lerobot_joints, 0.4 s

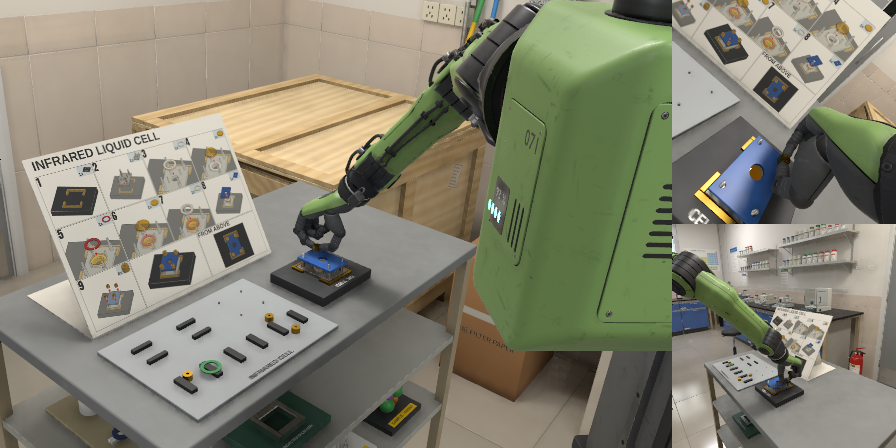R joints -52 73 55 15 100, 199 -720 45, 0 0 -100, 84 -55 0, 3, tips 18 34 106, 18 58 107, 7 44 75, -10 40 66. Torso joints 833. Base. Camera 320 457 658, -12 -90 -42, -99 10 7
{"j1.pos": -51.7, "j2.pos": 73.4, "j3.pos": 54.8, "j4.pos": 15.2, "j5.pos": 100.1, "grip.pos": 3, "thumb_x.pos": 18.3, "thumb_y.pos": 33.7, "thumb_z.pos": 106.4, "index_x.pos": 18.3, "index_y.pos": 58.2, "index_z.pos": 107.5, "middle_x.pos": 6.6, "middle_y.pos": 44.3, "middle_z.pos": 74.5, "ring_x.pos": -9.8, "ring_y.pos": 40.4, "ring_z.pos": 66.4, "t1.pos": 832.6, "forward.pos": 0.0, "left.pos": 0.0, "turn_left.pos": 0.0}

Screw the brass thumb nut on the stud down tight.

{"j1.pos": -51.8, "j2.pos": 73.4, "j3.pos": 54.8, "j4.pos": 15.1, "j5.pos": 100.2, "grip.pos": 9, "thumb_x.pos": 15.0, "thumb_y.pos": 30.5, "thumb_z.pos": 106.6, "index_x.pos": 22.2, "index_y.pos": 63.1, "index_z.pos": 107.4, "middle_x.pos": 6.6, "middle_y.pos": 44.3, "middle_z.pos": 74.5, "ring_x.pos": -9.8, "ring_y.pos": 40.4, "ring_z.pos": 66.6, "t1.pos": 832.6, "forward.pos": 0.0, "left.pos": 0.0, "turn_left.pos": 0.0}
